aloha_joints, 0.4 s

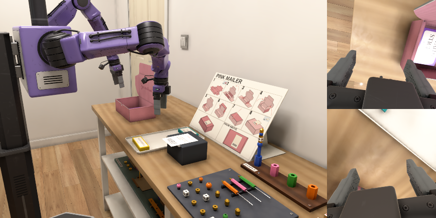R joints 103 35 59 96 -59 -77 127, 514 -150 103, 0 1 -100, -75 -66 0, 92. L joints 141 -4 -15 110 42 -30 -35, 502 320 142, 17 -1 -99, -8 -100 0, 94. Torso joints 787. Base. Camera -116 -1159 474, 51 80 -30, 84 -54 0
[2.460, -0.063, -0.257, 1.926, 0.725, -0.528, -0.609, 1.00, 1.794, 0.608, 1.032, 1.675, -1.032, -1.352, 2.220, 0.98, 0.787, 0.000, 0.000, 0.000]

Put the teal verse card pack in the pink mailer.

[2.462, -0.064, -0.257, 1.926, 0.724, -0.530, -0.608, 1.00, 1.789, 0.650, 0.978, 1.570, -1.004, -1.319, 2.402, 0.98, 0.787, 0.000, 0.000, -0.001]
